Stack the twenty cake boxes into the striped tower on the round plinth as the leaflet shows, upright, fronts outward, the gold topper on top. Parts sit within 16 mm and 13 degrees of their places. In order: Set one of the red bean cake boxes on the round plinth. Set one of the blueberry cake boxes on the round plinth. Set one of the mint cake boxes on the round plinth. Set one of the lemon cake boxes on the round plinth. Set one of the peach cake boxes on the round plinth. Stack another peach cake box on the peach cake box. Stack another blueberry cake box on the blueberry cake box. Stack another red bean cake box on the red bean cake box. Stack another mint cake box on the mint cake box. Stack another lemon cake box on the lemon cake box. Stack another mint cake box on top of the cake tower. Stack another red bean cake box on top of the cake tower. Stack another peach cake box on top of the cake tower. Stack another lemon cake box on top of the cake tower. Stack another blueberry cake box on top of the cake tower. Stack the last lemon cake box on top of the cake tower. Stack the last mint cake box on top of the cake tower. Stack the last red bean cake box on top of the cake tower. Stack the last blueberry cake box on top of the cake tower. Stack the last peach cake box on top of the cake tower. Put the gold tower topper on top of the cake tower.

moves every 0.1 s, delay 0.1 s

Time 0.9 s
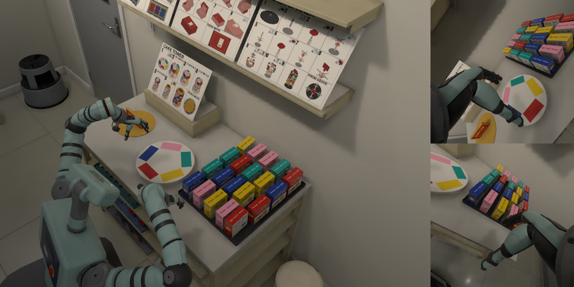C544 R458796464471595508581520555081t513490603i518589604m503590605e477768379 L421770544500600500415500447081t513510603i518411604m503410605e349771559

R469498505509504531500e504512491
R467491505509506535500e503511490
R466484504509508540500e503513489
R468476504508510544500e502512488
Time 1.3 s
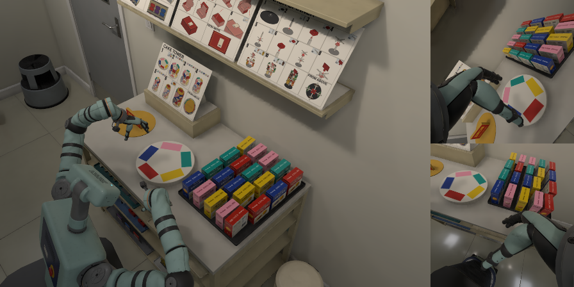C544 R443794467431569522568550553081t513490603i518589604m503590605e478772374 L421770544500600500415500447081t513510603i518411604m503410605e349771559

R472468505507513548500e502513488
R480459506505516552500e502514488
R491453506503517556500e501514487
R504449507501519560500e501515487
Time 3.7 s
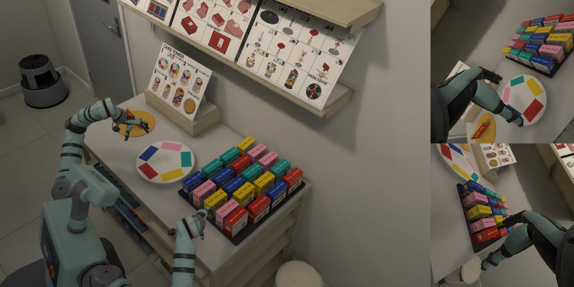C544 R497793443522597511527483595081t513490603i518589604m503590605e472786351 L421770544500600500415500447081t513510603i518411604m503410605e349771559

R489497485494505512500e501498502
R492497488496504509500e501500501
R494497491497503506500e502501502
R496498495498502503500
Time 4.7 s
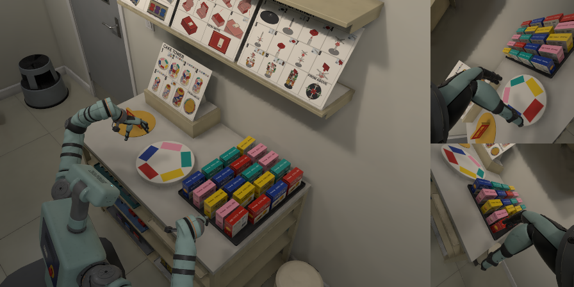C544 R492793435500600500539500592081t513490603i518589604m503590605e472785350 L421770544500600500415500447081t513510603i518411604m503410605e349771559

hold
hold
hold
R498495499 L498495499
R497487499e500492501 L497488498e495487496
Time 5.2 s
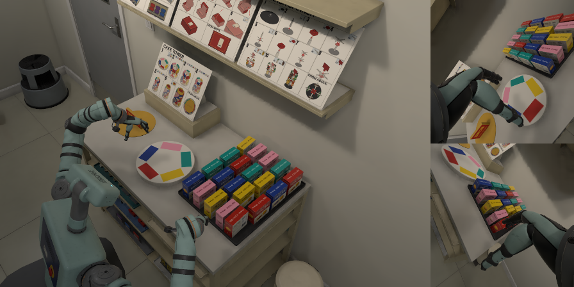C544 R491793435500600500539500592081t513490603i518589604m503590605e472785350 L421770544500600500416500447081t513510603i518411604m503410605e349771559

R497479498501500500500e497482500 L496479498501500499500e490476494
R496473498501500499500e496476500 L495472497e490471493
R496472498e498477503 L496472497e494472493
R499476499e499480504 L499477500e497476495
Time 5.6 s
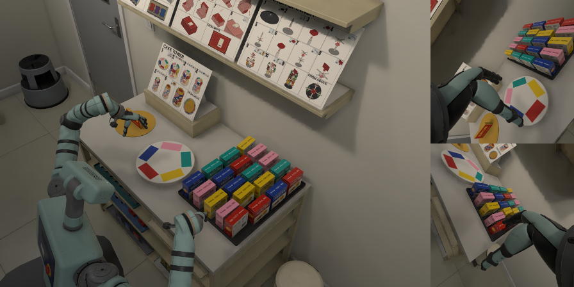C544 R490783434501600501539499592081t513490603i518589604m503590605e470775350 L419760543501600501415501447081t513510603i518411604m503410605e344759555

R501481501e498481502 L501480501e496478496
R501482501e498480501 L501481500e495478496
R499479500e497479501 L499480500e496477496
R498479499e497478501 L498479500e496476496
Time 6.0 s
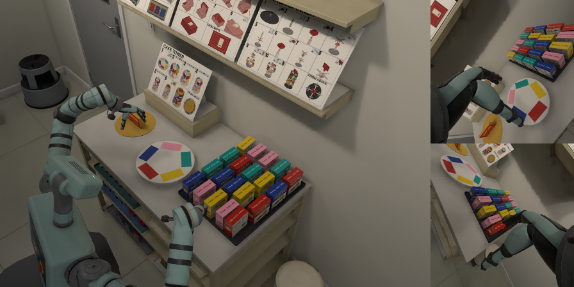C544 R491775434501600500539499592081t513490603i518589604m503590605e468768350 L420752543500600500415501447081t513510603i518411604m503410605e343751554

R499480500e497478502 L499480500e496476496
R501480501500500500500e497478502 L501481500e497476496
R501484501e497480502 L502484501e497478496
R502491501e498485501 L502490502500500500500e498484498
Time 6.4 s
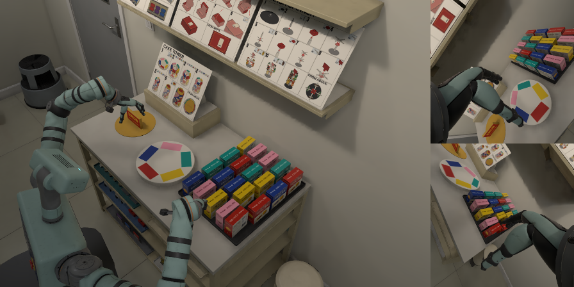C544 R491766434501600501539499592081t513490603i518589604m503590605e467758350 L420744543501600500415501447081t513510603i518411604m503410605e340740552

R501497501500500501500 L501497501e501494500
L500499500499500500500e502499500
L500499500
hold
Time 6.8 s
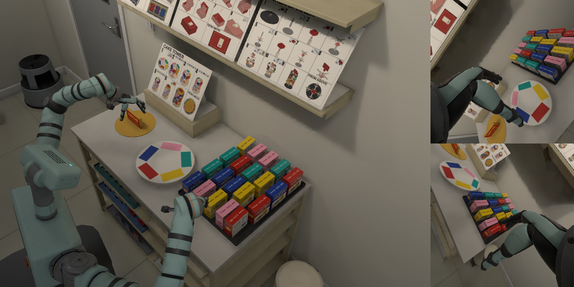C544 R491765435499600500539500592081t513490603i518589604m503590605e466754350 L421742544500600499416500446081t513510603i518411604m503410605e340736551

hold
B501499500
B506495503
B514487509
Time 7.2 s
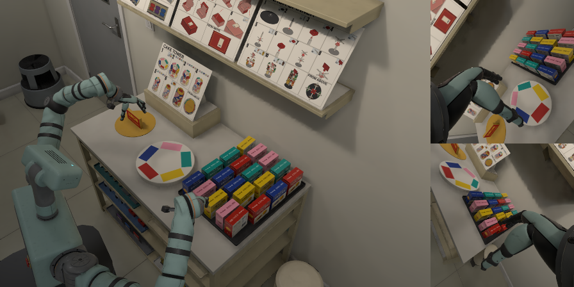C544 R491764435500600500539500592081t513490603i518589604m503590605e466754350 L421742544500600499416500446081t513510603i518411604m503410605e340735551

B524479515
B533472519
B540466522
R503500498500500500500 B544462525
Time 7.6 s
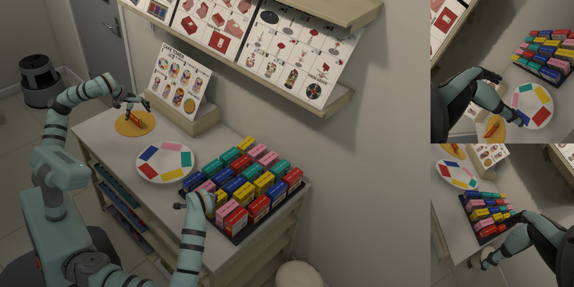C544 R506764440500600500534500594081t513490603i518589604m503590605e489755355 L430742545500600499418500442081t513510603i518411604m503410605e352736548

B547460528
R497497499 B547460528
B545462526
B542465524
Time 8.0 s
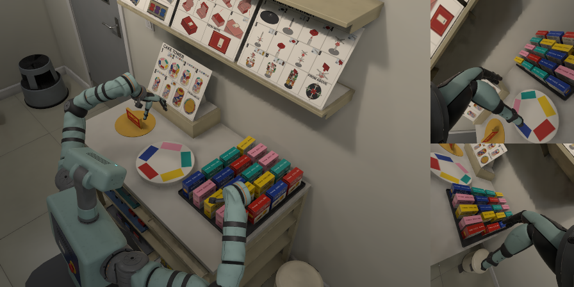C544 R532765449500600500526500596081t513490603i518589604m503590605e521754363 L448742548500600500423500436081t513510603i518411604m503410605e368735544

B536470520
B527476516
B518484511
B508493505
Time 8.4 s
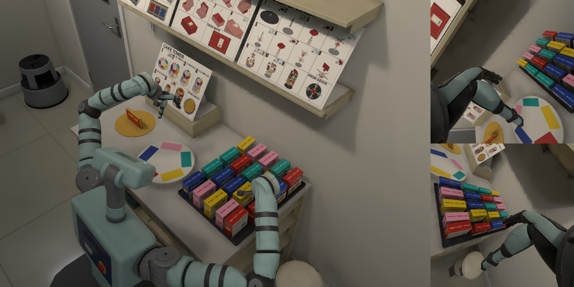C544 R550765457499600500521500598081t513490603i518589604m503590605e540754369 L460742551500600499427499431081t513510603i518411604m503410605e377735542

hold
hold
hold
hold
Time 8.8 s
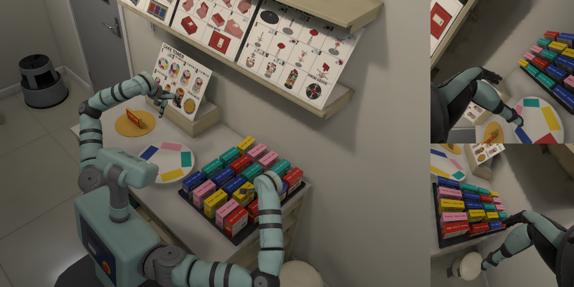C544 R548764457500600500520500598081t513490603i518589604m503590605e541754369 L458741550501600500428500431081t513510603i518411604m503410605e378735542

hold
hold
hold
hold
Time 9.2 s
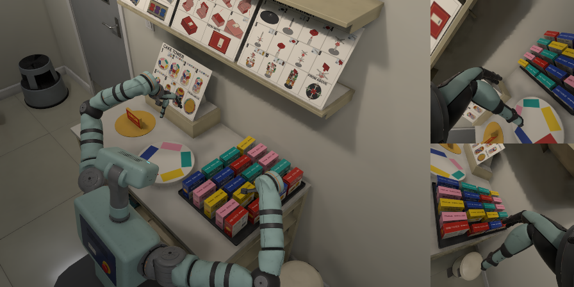C544 R550765457500600500520500598081t513490603i518589604m503590605e541754369 L460742551500600499427500431081t513510603i518411604m503410605e378735542

hold
R500503503500498499500t500501500i500499500m500498500 L504505498500504500500t500499500i500501500m500502500
R501510508500494499500t500507501i500493501m500493500 L512514497500509500500t500493501i500507501m500507500
R503519515500490498500t500511501i500488501m500488500 L522527496500517500500t500489501i500512501m500512500
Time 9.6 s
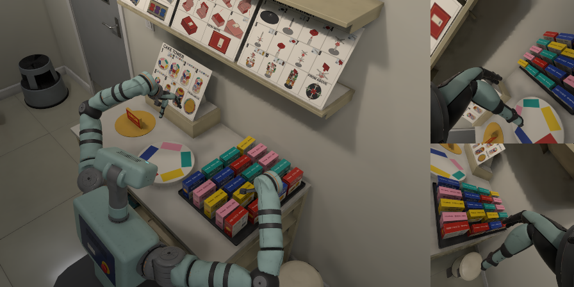C544 R549766458501600500518500598081t513490603i518588605m503589605e541756371 L460743550500600500424500434081t513510603i518412605m503411605e379737543

R504527521499486497500t500508501i500493501m500488500 L530539494500524500500t500492501i500507501m500512500
R504532525500482496500t500506500i500495500m500495500 L535547492500528500500t500494500i500505500m500505500
R503535527501481496500t500501500i500499500m500501500 L538551491500531499500t500497500
R503535528501481496500t500509501i500494500m500499500 L540552491500532499500t500487500i500508500m500502500
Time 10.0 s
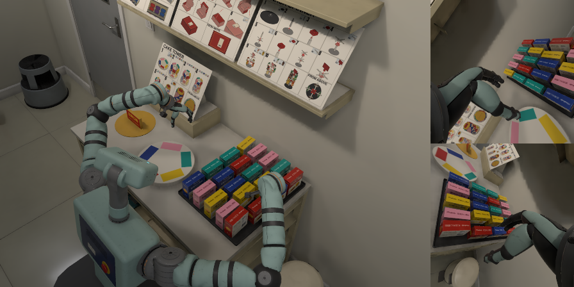C544 R552779468505600500494500600065t513500605i518578606m503577605e545765380 L475762548499600500406499466065t513500605i518422606m503423605e387749548

R504535527501480495500t500502500i500499500m500498500 L540552491500532499500t500498500i500502500m500502500
R504536527501480495500t500506500i500497500 L540552490500532499500t500491500i500505500m500504500
R504536527502481495500t500514499i500492500m500495500 L540552490500532499500t500504500i500498500m500501500
R504535526502482495500t500498500i500500499m500499500 L539552491500532499500
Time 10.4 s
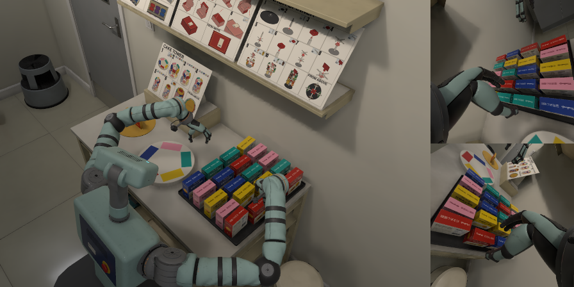C544 R554795481511599504465500594058t513506605i518575606m503576605e546778393 L493785544499600500401499515054t513492605i518427606m504425605e403766551

R504533525502482496500t500495500i500502500 L538550491500531499500m500499500
R503530523502483497500 L534546491500528499500
R502526520502486497500 L530539492500524499500
R501520515502489497500 L524531493501519499500
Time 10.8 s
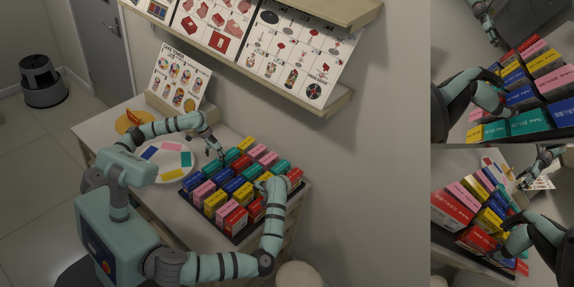C544 R556809491513599509443500582058t513504605i518575605m504575605e544785403 L507805542499600499415500552059t513496605i518425606m504425605e419777546

R501515511502491497500 L518523494501515499500
R500509508502494498500 L511514496501510500500
R500504505501497499500 L506508497501506500500
R499501502 L502503498
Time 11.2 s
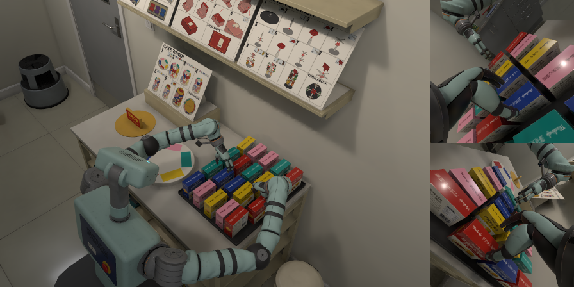C544 R557817497515598514432500573060t513503605i518575606m504575605e542789410 L517817540499600499430500572059t513497605i518425606m504425605e434782537

R499499500500499499500
hold
hold
hold
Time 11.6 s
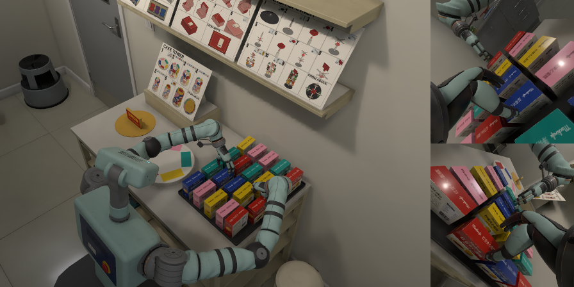C544 R557817498515598514431500572060t513503605i518575606m504575605e542789411 L517817540500600500431500572059t513497605i518425606m504425605e434782537

hold
L498498499
L497497499
R498498499 L497497499
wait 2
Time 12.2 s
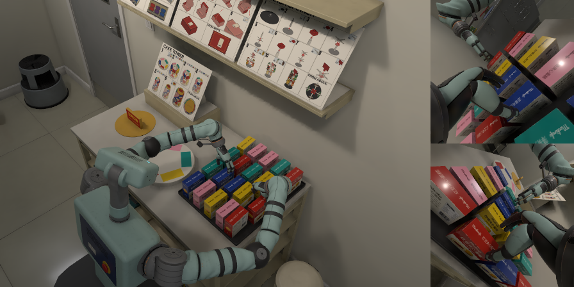C544 R557817498515598514431500572060t513503605i518575606m504575605e542789411 L517817540500600500431500572059t513497605i518425606m504425605e434782537

R499505499 L498504499
R499512499500501500500 L498512499
R498521500 L499522499
R498527500t500501500i500498500m500497500 L499528500t500498500i500502500m500503500
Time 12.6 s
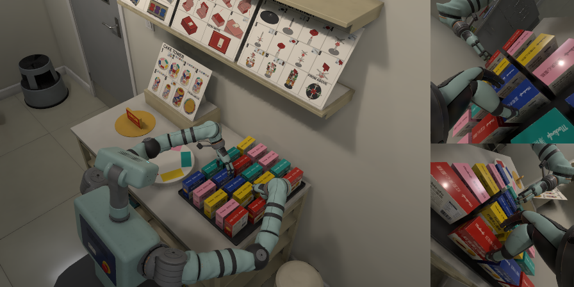C544 R557821498515598514432500573060t513503605i518575606m504575605e541791410 L517821540500600500431500572059t513497605i518425606m504425605e434784537

R499526500t500507500i500493500m500492500 L498527500t500493500i500507500m500508500
R499521499t500511500i500489500m500489500 L498521499t500489500i500511500m500511500
R498514499t500510500i500490500m500495500 L498514499t500498500i500501500m500501500
R498507499t500503500i500496500m500499500 L498507499t500489499i500506499m500503499
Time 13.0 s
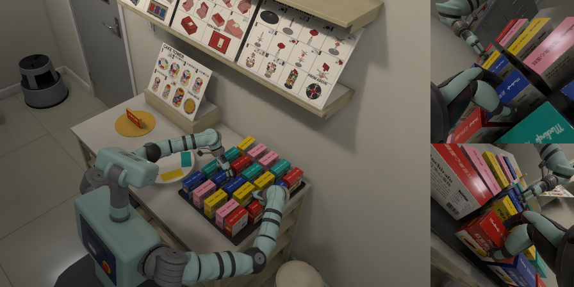C544 R557833498515598514431500573044t513511605i518567606m504567605e539798410 L517833540500600500431500572045t513490605i518433606m504433605e434790535

R499502499t500503499i500497499m500498499 L498503498t501479496i500512498m500506498
R500501499t501514498i500490499m500493499 L499500499t502471493i499518497m500510498
Rt502525494i500482496m500490497
Rt503528493i499481496m500489498 Lt503472492i499519496m500512498
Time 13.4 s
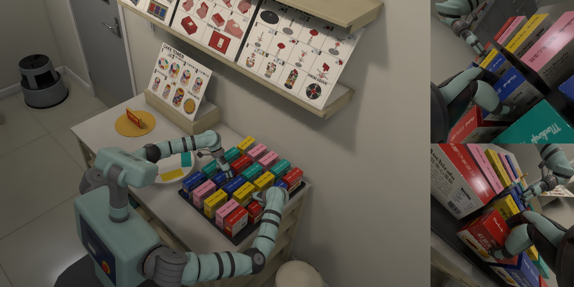C544 R556834498515598514432500573041t513513604i518565605m503566605e539798410 L517834540500600500431500572040t513486604i517434605m503433605e434791535

Ri499480495m500488497 Lt502476494i500518497m500511498
Rt502524494i499482496m500489498 L499497499t502478495i500515497m500510498
Rt502522495i500484497m500490498 L499492499t501481496i500513498m500508499
Rt502518497i500486498m500492499 L499478499t501484497i500510498m500507499
Rt501515497i500488498m500493499 L499464499t500487498i500508499m500506499
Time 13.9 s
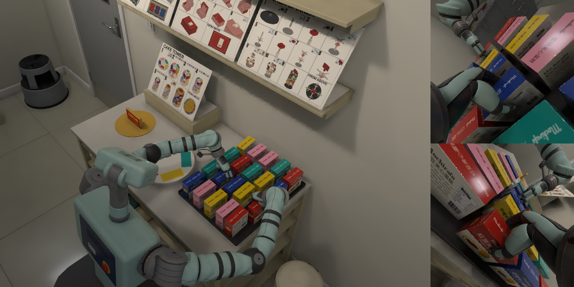C544 R556834498515598514431500573040t513513604i517565605m503565605e539798410 L517832540500600500431500572040t513486605i518434605m503434605e434789536

Rt501513498i500490499m501494499 L499454499t500489498i500507499m500505499
Rt501511499i500491499 L499450499500501499500t500490498i500506499
Rt501511499 L498456499e504474501
Rm500494499 L496464499502503500500t501486498i500508499m501506499
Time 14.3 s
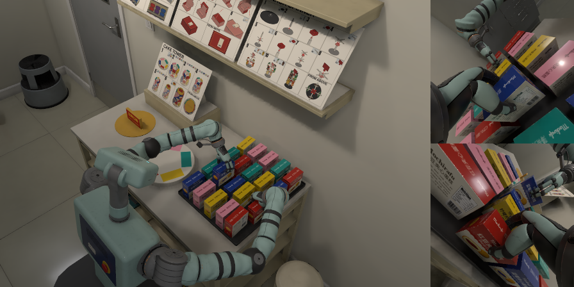C544 R556834498515598514431500573041t513512604i518565605m504566605e539798410 L517815540501600500431500573041t513487604i518434605m503434605e434782537

Rt501514498i500490499 L492475500506508499500t501482497i499511499m501507499
Rt501515498 L488484502509514498500t501480496i499512498
Rm500494499 L483491503513521497500
Ri499490498 L480496503515524497500i500511498m500507498
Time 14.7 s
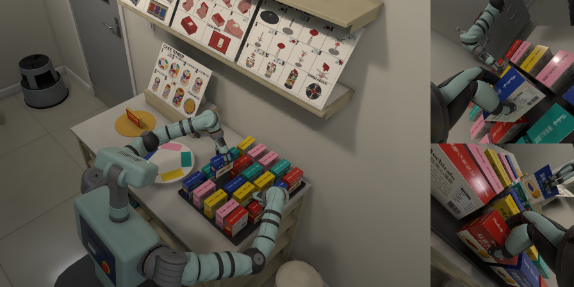C544 R556834498515598514432500573041t513512605i518565606m504565605e539798410 L513803541504599511444493583040t513487604i517435605m504434606e432774539

Re497505504 L486498502510516499500t501482497
Re495510506
Re494510507 L497499499502504500500t501484497i500510498
R500497499 L489499501507514499500
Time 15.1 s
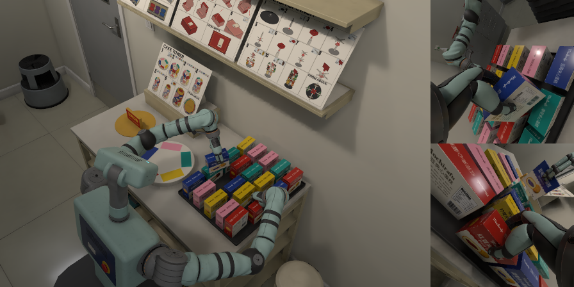C544 R556834498515598514432500573041t513512605i517565605m503565605e538801411 L509803542509597521461484591040t513487604i518435605m504434605e430775541

R499492499 L480499503513524499500t501485498i500508499m500506499
R499477499 L476499505515529500500
R498462499 L475499505515530501500
R498453499 L475499505514530502500
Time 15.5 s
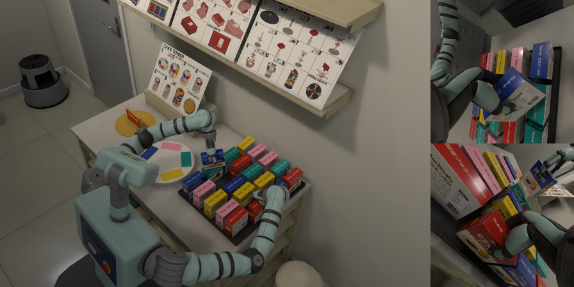C544 R557830498515598514432500573041t513512605i517565605m503565605e538799411 L502803544518593533490469594041t513487604i518435605m504434605e426775543

R498450499 L476499506513531504500
R497455500500501500500 L477499506512531505500
R492465502500504500500 L477499506511531506500
R478475506500510501500 L476499507510532507500
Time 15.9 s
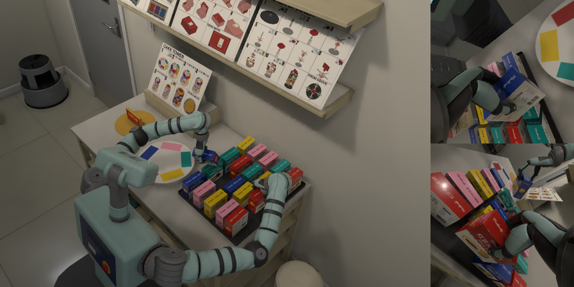C544 R556808498516598514433500574041t513512605i517565605m503565605e542787412 L492803547533586539538450578041t513487605i518434605m504434605e419773546

R463483511500517501500 L476499507509532508500e488486505
R449491516500524500500 L477499507508531510500e488478504
R439496519501529500500e497500509 L477498507507531511500e489476502
R434498520501531500500e494495521 L477498508506531513500e491476501
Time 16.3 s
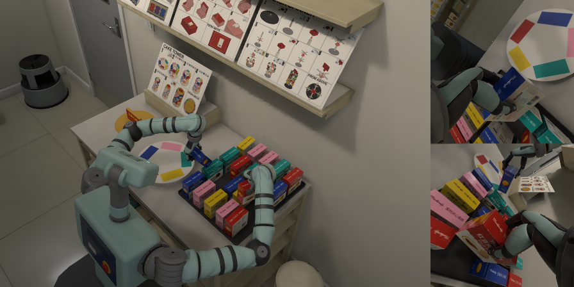C544 R538803503519598508458501591041t513512605i517565605m503565605e542786413 L482803550540586532575449543041t513487605i518434605m504434605e412765548

R433498520500532501500e490487534 L478498508504530514500e493477499
R434499520500532501500e484482544 L479498508502529515500e495478498
R434498521501532501500e476477552 L479497507500529516500e496478497
R434498521501532501500e466472557 L479497507499528518500e498479496
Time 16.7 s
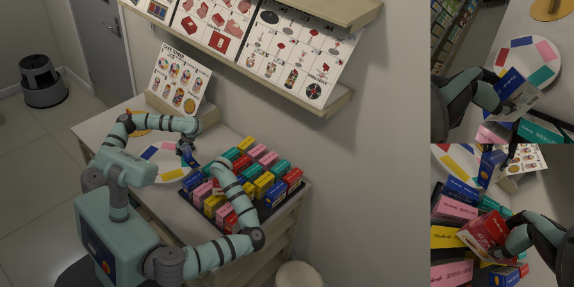C544 R509803512521598498505501600041t513512605i517565605m503565605e534778431 L472803553533593519594467500041t513487605i518434605m504434605e408755548

R435498520501532500500e456468557 L481497506498526518500e501481495
R438497518501531500500e472482531 L483497506496522516500e502484495
R443497517501528501500e443470545 L485498505496519515500e502487495
R451498515499525500500e442468536 L489498503496515512500e503491496
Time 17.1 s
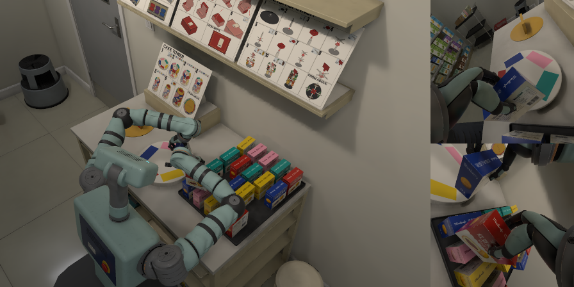C544 R482804520518598490549500587041t513512605i517565605m503565605e512764454 L463803556513599505593490465041t513487605i518434605m504434605e408747546

R460497511500520500500 L492496502497512509500e502494497
R470498507501515501500 L495498500498508506500e502497498
R480497505501510500500 L498498499499504504500e502497498
R489498502501506500500
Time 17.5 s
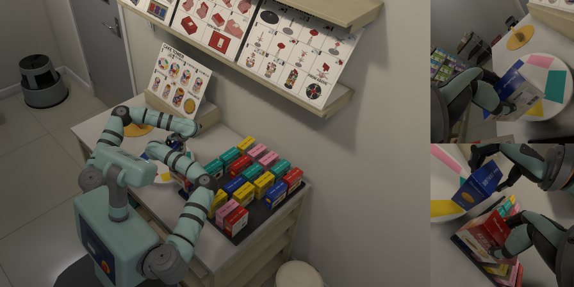C544 R466803525515598485571500571041t513512605i517565605m503565605e496757461 L460803557501600500587499452041t513487605i518434605m504434605e408744545

R495498500e494506503
R498498499
hold
hold
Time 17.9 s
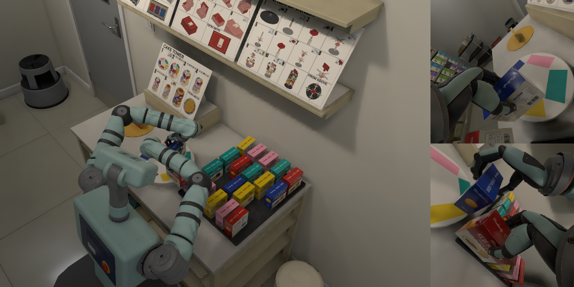C544 R463803526514598484574500567041t513512605i517565605m503565605e492757463 L460803557499600499587500451041t513487605i518434605m504434605e409744544

hold
hold
R501498497
L501497498
hold
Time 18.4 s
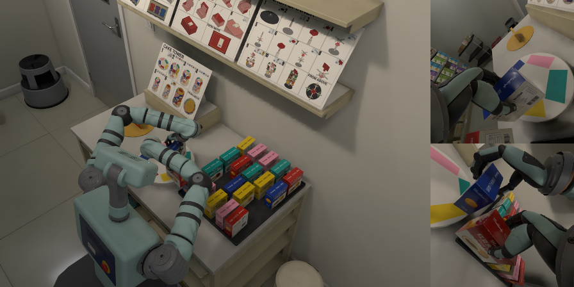C544 R464803526514598485574500567041t513512605i517565605m503565605e492757463 L460803557500600500587500451041t513487605i518434605m504434605e409744544

L500498498
R500498498t500515498i500490499 Lt502484497i499509499
hold
B500504500
B498514500
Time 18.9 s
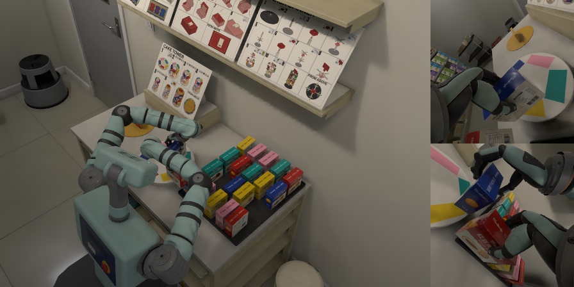C544 R464803526514598485574500567041t513512605i517565605m503565605e492757463 L460803557500600500587500451040t513487604i518434605m504434605e409744544

B496528500
Rt500514498i500491499 B495541500
B494550500
B493557500
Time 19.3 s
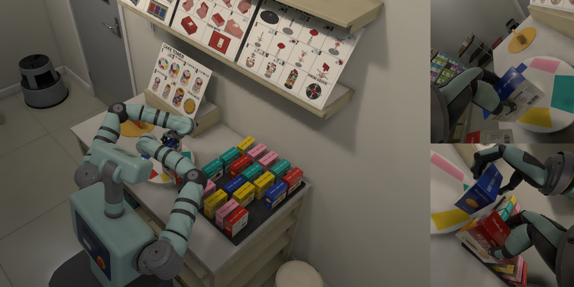C544 R453803534514598485574500567041t512512605i518565606m503565605e478757474 L450803566499600500587501451040t514487604i517434605m504434605e395744555

Rt500513498i500492498 B493559500
Rt500512499m500495499 B493557500
B493552500
Rt501513498i500492499 Lt500485498m500507498 B494543500
